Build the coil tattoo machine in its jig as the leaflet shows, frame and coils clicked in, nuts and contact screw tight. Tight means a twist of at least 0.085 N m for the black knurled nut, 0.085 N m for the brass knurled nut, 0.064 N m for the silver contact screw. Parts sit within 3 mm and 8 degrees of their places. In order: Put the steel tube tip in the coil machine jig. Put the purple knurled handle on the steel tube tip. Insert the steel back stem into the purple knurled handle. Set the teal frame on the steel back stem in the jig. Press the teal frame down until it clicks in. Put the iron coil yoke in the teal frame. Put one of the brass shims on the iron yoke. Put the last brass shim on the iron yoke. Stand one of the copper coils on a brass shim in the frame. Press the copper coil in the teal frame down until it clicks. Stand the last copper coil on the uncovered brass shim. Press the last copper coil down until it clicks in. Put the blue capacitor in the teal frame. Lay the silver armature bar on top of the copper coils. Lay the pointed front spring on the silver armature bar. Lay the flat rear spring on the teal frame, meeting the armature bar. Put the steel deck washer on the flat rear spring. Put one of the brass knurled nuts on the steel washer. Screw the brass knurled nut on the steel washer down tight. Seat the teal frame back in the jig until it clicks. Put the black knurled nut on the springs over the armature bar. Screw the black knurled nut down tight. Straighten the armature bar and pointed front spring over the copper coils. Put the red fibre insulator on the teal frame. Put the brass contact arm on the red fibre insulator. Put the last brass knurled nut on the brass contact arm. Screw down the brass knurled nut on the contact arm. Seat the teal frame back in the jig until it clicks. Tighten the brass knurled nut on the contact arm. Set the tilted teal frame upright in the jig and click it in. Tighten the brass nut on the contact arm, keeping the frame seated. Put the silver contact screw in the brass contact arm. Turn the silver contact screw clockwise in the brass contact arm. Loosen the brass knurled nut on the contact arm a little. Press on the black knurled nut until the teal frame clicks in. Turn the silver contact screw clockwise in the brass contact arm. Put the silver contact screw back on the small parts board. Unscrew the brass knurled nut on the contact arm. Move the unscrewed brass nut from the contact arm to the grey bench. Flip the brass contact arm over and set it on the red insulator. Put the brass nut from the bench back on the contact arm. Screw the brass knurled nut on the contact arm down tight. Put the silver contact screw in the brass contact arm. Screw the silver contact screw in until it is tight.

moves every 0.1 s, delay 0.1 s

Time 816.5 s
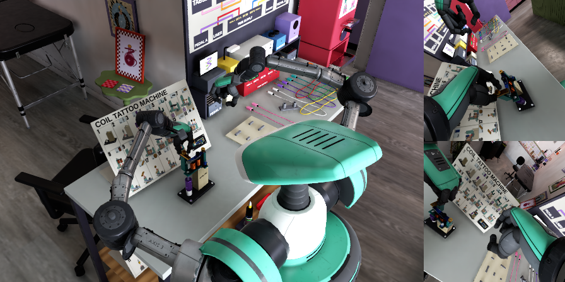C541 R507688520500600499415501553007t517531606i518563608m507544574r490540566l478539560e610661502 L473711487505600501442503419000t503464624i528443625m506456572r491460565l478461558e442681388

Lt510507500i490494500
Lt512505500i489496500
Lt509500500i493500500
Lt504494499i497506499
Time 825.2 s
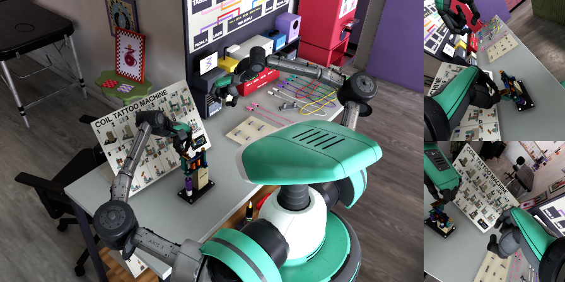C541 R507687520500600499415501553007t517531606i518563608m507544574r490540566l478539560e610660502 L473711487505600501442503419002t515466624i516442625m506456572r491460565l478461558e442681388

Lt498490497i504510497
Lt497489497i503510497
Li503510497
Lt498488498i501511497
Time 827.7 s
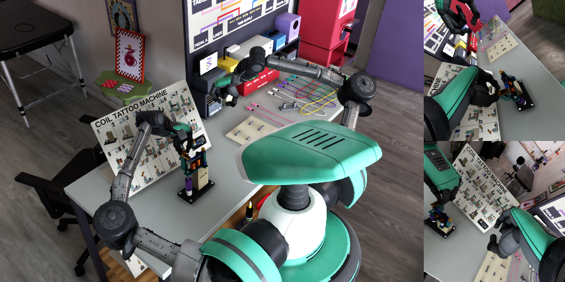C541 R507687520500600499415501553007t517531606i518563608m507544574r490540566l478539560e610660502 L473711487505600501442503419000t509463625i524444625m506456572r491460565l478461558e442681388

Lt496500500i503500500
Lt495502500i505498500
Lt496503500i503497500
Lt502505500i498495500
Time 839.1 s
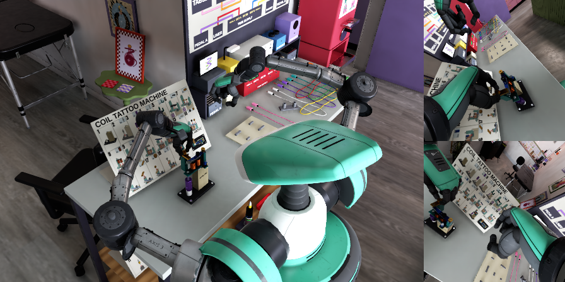C541 R507687520500600499415501553007t517531606i518563608m507544574r490540566l478539560e610660502 L473711487505600501442503419001t512465624i520442625m506456572r491460565l478461558e442681388

L500500500i501510497
Lt501489498
Lt497499500i502501500
Lt496501500i505499500
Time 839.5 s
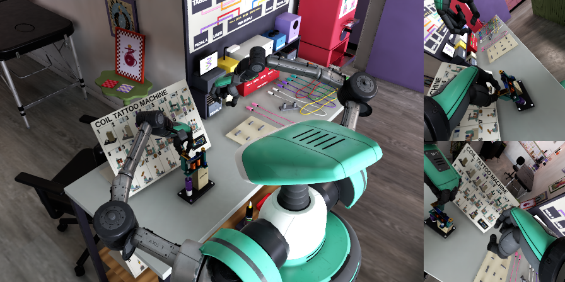C541 R507687520500600499415501553007t517531606i518563608m507544574r490540566l478539560e610660502 L473711487505600501442503419000t507462624i524445625m506456572r491460565l478461558e442681388

Lt496502500i505498500
Lt500504500i501496500
Lt505506500i494494500
Lt511506500i489494500
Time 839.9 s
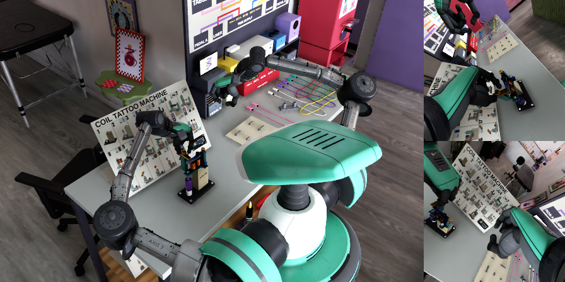C541 R507688520500600499415501553007t517531606i518563608m507544574r490540566l478539560e610661502 L473711487505600501442503419001t504465624i527442625m506456572r491460565l478461558e442681388

Lt511505500i489496500
Lt508500499i494501499
Lt503494499i498507499
Lt501489498i501511498
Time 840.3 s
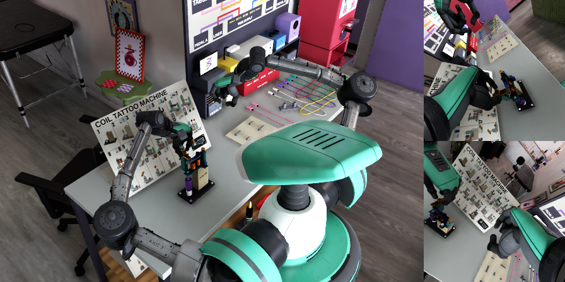C541 R507687520500600499415501553007t517531606i518563608m507544574r490540566l478539560e610660502 L473711487505600501442503419007t516469624i516438625m506456572r491460565l478461558e442681388

Lt498490498i501510498
hold
Lt498491498i502509498
Lt498491498i503509498
Lt498490498i504509497
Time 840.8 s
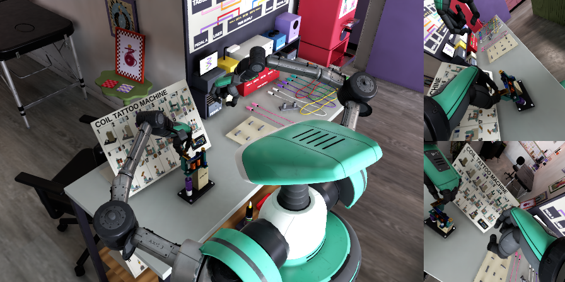C541 R507687520500600499415501553007t517531606i518563608m507544574r490540566l478539560e610660502 L473711487505600501442503419002t514466624i516442625m506456572r491460565l478461558e442681388

Lt498489498i504510497
Lt498489498i503510497
Lt499488498i502510497
Li501510497
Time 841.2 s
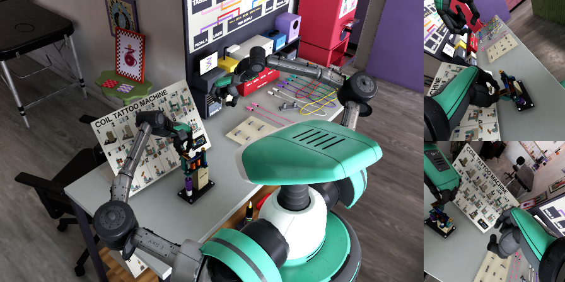C541 R507687520500600499415501553007t517531606i518563608m507544574r490540566l478539560e610660502 L473711487505600501442503419000t510464625i522444626m506456572r491460565l478461558e442681388

Lt497497499i502502499
Lt496500500i503499500
Lt495502500i504498500
Lt498503500i502497500
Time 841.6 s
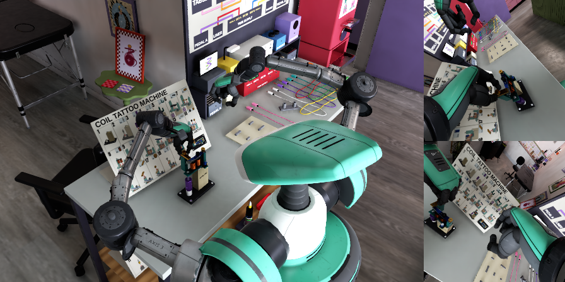C541 R507687520500600499415501553007t517531606i518563608m507544574r490540566l478539560e610661502 L473711487505600501442503419000t505463625i526444625m506456572r491460565l478461558e442681388

Lt503505500i497495500
Lt509506500i491494500
Lt512505500i489495500
Lt509502499i492499500
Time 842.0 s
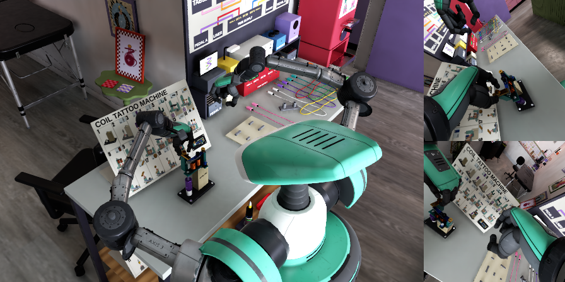C541 R507687520500600499415501553007t517531606i518563608m507544574r490540566l478539560e610660502 L473711487505600501442503419006t509468625i522438625m506456572r491460565l478461558e442681388

Lt505496499i496504499
Lt502491498i500510498
Lt501489498i501511498
Lt498491498
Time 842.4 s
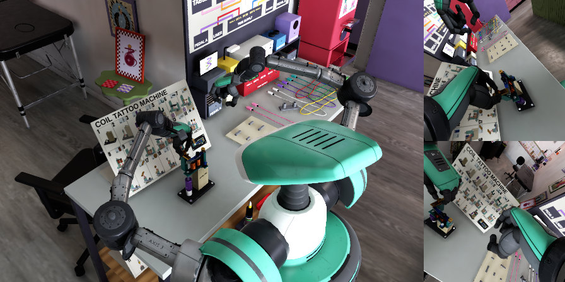C541 R507687520500600499415501553007t517531606i518563608m507544574r490540566l478539560e610660502 L473711487505600501442503419003t516466624i516441625m506456572r491460565l478461558e442681388

Li502509498
Lt498491498i503509497
Lt498490498
Lt497489498i503509497
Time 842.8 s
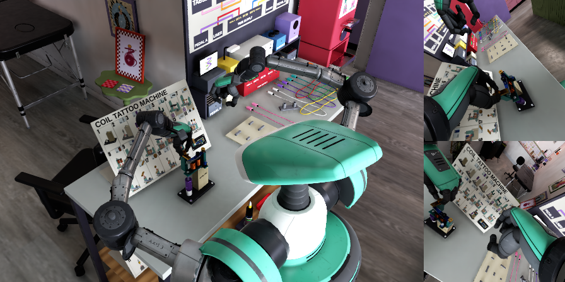C541 R507687520500600499415501553007t517531606i518563608m507544574r490540566l478539560e610660502 L473711487505600501442503419002t514466624i518442625m506456572r491460565l478461558e442681388

Li503510497
Lt498488497i503510497
Lt500489498i502511497
Lt501489498
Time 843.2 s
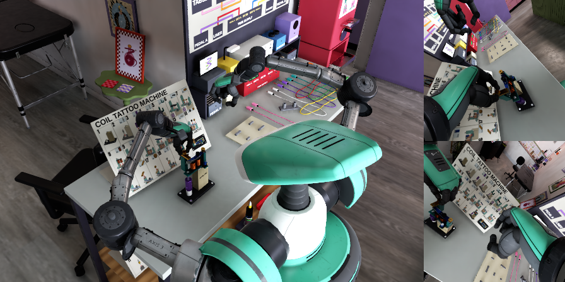C541 R507687520500600499415501553007t517531606i518563608m507544574r490540566l478539560e610660502 L473711487505600501442503419000t508463624i523444625m506456572r491460565l478461558e442681388

Lt497499500i503501500
Lt495502500i504498500
Li503497500
Lt500505500i499495500
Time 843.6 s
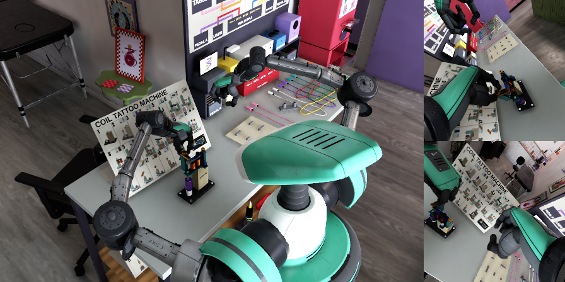C541 R507687520500600499415501553007t517531606i518563608m507544574r490540566l478539560e610660502 L473711487505600501442503419000t504463624i527444625m506456572r491460565l478461558e442681388

Lt507506500i493494500
Lt512506500i489494500
Lt511503499i490498499
Lt507498499i495502499
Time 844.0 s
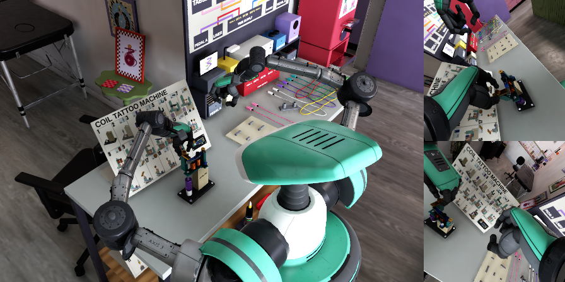C541 R507687520500600499415501553007t517531606i518563608m507544574r490540566l478539560e610660502 L473711487505600501442503419008t512469625i519437626m506456572r491460565l478461558e442681388

Lt503493499i500508499
Lt501489498i501511498
Lt498491498i501510498
hold
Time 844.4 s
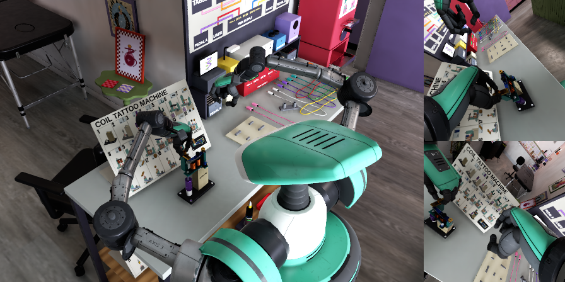C541 R507687520500600499415501553007t517531606i518563608m507544574r490540566l478539560e610660502 L473711487505600501442503419002t516466624i516442625m506456572r491460565l478461558e442681388

Lt497491498i502509497
Li503509497
Lt498490498i504509497
Lt498489497i504509497
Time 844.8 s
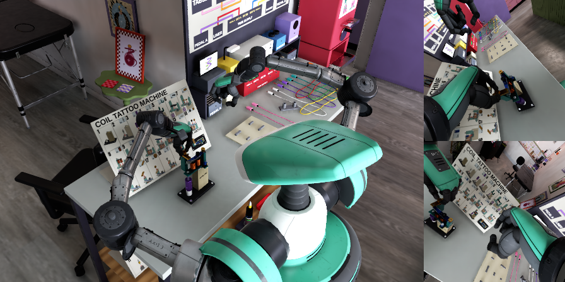C541 R507687520500600499415501553007t517531606i518563608m507544574r490540566l478539560e610660502 L474711487505600501442503419002t513466624i518442625m506456572r491460565l478461558e442681388

Lt498489498i503510497
Lt499489498i502510497
Lt500489498i501510497
Lt497498500i503502500
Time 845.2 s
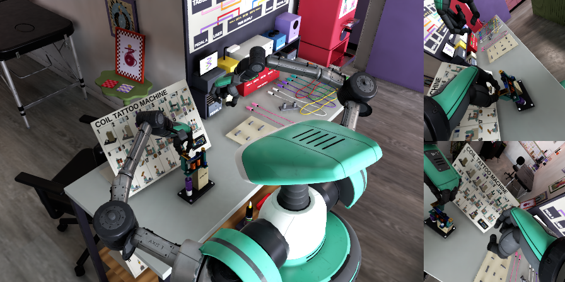C541 R507687520500600499415501553007t517531606i518563608m507544574r490540566l478539560e610660502 L473711487505600501442503419000t508463624i524445625m506456572r491460565l478461558e442681388

Lt496500500i504499500
Lt496502500i504498500
Lt499504500i501496500
Lt504506500i495494500
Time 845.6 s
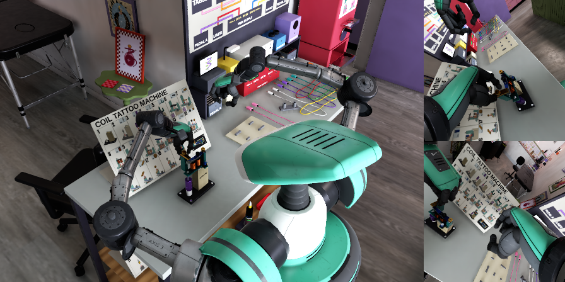C541 R507687520500600499415501553007t517531606i518563608m507544574r490540566l478539560e610661502 L473711487505600501442503419000t504463624i528444625m506456572r491460565l478461558e442681388

Lt510507500i490494500
Lt512505500i489496500
Lt508500500i493500500
L500500500t504494499i497506499
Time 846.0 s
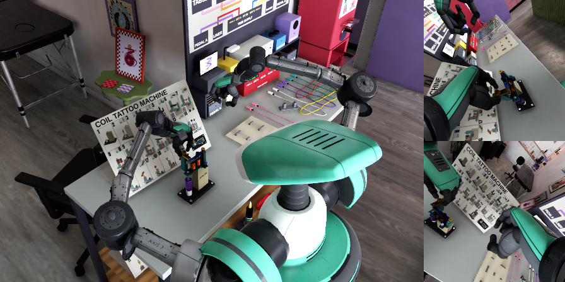C541 R507687520500600499415501553007t517531606i518563608m507544574r490540566l478539560e610660502 L473711487505600501442503419009t514470624i517437625m506456572r491460565l478461558e442681388

Lt501490498i500510498
Lt500489498i501511498
Lt498491498
Li502509497
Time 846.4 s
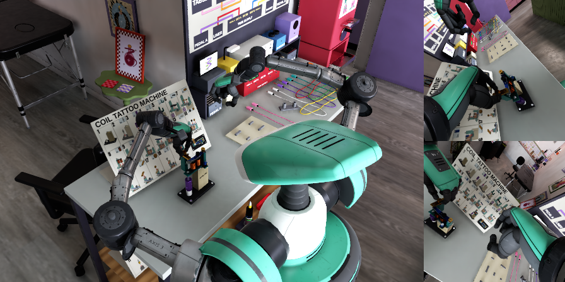C541 R507687520500600499415501553007t517531606i518563608m507544574r490540566l478539560e610660502 L473711487505600501442503419002t516466624i516442626m506456572r491460565l478461558e442681388

Lt498491497i503509497
Lt498490497i504509497
Lt498489497i504509497
Lt498489498i503510497
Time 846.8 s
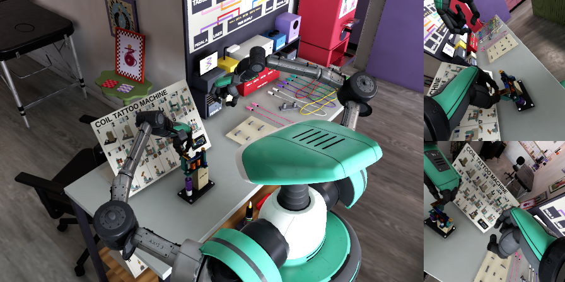C541 R507687520500600499415501553007t517531606i518563608m507544574r490540566l478539560e610660502 L473711487505600501442503419001t513466624i519442625m506456572r491460565l478461558e442681388

Lt499489498i502510497
Lt500489498i501510497
Lt501489498i500510497
Lt496499500i503500500
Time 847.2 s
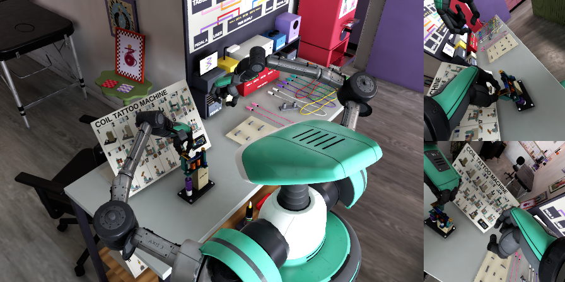C541 R507687520500600499415501553007t517531606i518563608m507544574r490540566l478539560e610660502 L473711487505600501442503419000t508463624i524445625m506456572r491460565l478461558e442681388

Lt495502500i504498500
Lt497503500i503496500
Lt502506500i498494500
Lt508507500i492494500
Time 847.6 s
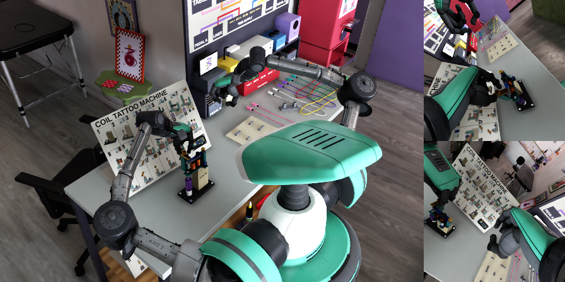C541 R507687520500600499415501553007t517531606i518563608m507544574r490540566l478539560e610660502 L473711487505600501442503419000t503464624i528443625m506456572r491460565l478461558e442681388

Lt512506500i489495500
Lt510502500i491499500
Lt506497499i496503499
Lt502491498i499509498
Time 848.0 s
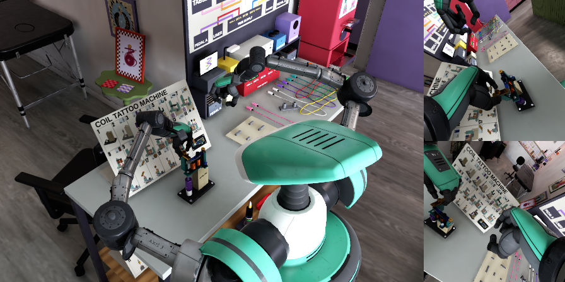C541 R507687520500600499415501553007t517531606i518563608m507544574r490540566l478539560e610660502 L473711487505600501442503419008t516470624i516438625m506456572r491460565l478461558e442681388

Lt501489498i501511498
Lt498491498i501509498
Li502509498
Lt497491498
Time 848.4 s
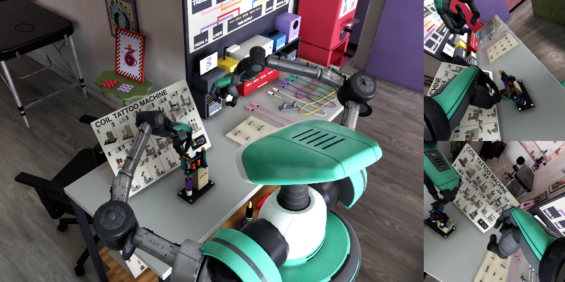C541 R507687520500600499415501553007t517531606i518563608m507544574r490540566l478539560e610660502 L473711487505600501442503419002t516466624i516442625m506456572r491460565l478461558e442681388

Lt497490498i503509497
Li503509497
Lt498489498i504510497
Lt498488497i503510497
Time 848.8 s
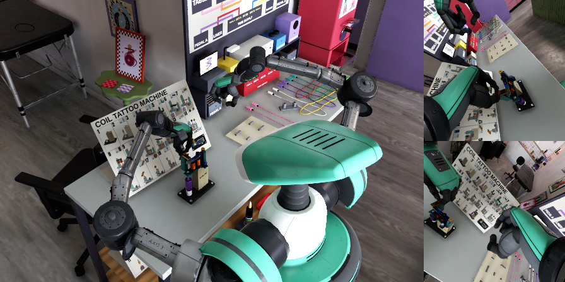C541 R507687520500600499415501553007t517531606i518563608m507544574r490540566l478539560e610660502 L473711487505600501442503419001t511465625i520443625m506456572r491460565l478461558e442681388

Lt499488498i502510497
Li500510497
Lt497499500i503501500
Lt495501500i504499500
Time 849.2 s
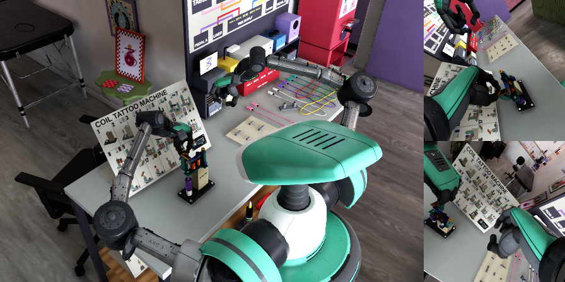C541 R507687520500600499415501553007t517531606i518563608m507544574r490540566l478539560e610660502 L473711487505600501442503419000t507462625i524445625m506456572r491460565l478461558e442681388

Lt496502500i504498500
Lt500504500i500496500
Lt506506500i494494500
Lt511507500i490494500
